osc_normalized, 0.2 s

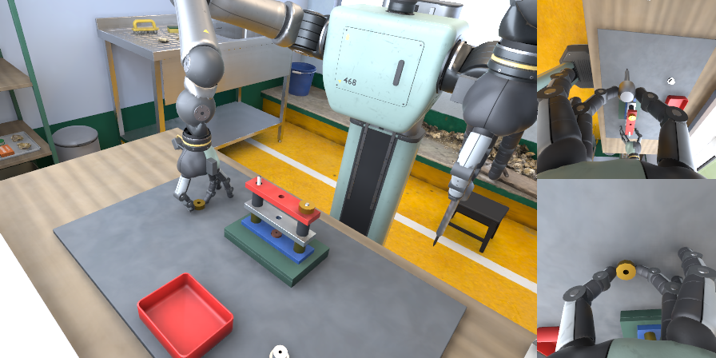R 542 -195 32, 0 0 -100, -99 10 0, 27, tips 0 -24 145, 23 78 145, 0 21 147, -23 78 145. L 514 289 295, 0 -1 -100, 99 -10 1, 20, tips 0 20 145, 23 -78 145, 0 -17 146, -23 -78 145. Base. Camera 997 300 532, -70 -47 -54, -60 80 8

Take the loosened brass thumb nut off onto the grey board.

[0.000, 0.000, 0.054, 0.000, 0.000, 0.000, 0.54, 0.000, -0.017, 0.001, 0.000, 0.007, -0.004, 0.000, 0.018, 0.001, 0.000, 0.000, 0.000, 0.000, 0.000, 0.000, 0.000, 0.000, 0.000, 0.92, 0.000, 0.000, 0.000, 0.000, 0.000, 0.000, 0.000, 0.000, 0.000, 0.000, 0.000, 0.000, 0.000, 0.000, 0.000]
